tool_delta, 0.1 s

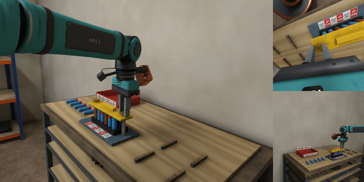R -32 259 666, 0 100 0, -57 0 82, 24. Base. Camera 377, 1 26 97, 100 -5 0

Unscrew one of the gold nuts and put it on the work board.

R500500500500500422494 B500500500
